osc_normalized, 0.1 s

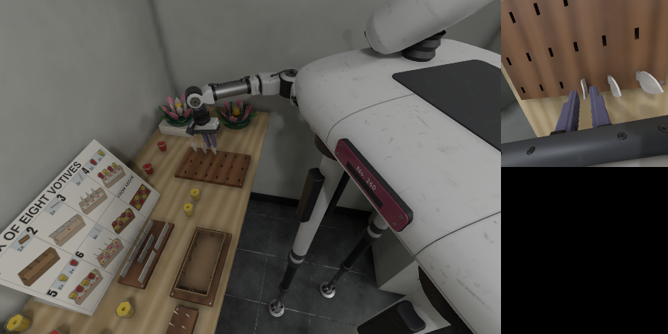R 630 341 76, -9 -15 -99, 46 87 -17, 17. Base. Camera -153 407 768, 65 -20 -74, -30 -95 0

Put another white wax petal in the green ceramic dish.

[0.000, -0.004, -0.031, 0.000, 0.000, 0.000, 0.70, 0.000, 0.000, 0.000]
